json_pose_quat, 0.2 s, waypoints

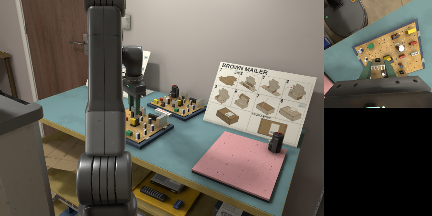R 482 254 121, 0 0 -100, 36 93 0, 36. Base. Camera -286 -362 568, 77 49 -41, 54 -84 3
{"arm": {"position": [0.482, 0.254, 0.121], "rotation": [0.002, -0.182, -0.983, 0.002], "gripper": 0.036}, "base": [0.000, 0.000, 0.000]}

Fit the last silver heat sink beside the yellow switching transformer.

{"arm": {"position": [0.473, 0.287, 0.111], "rotation": [0.003, -0.037, -0.999, 0.000], "gripper": 0.029}, "base": [0.000, 0.001, 0.000]}
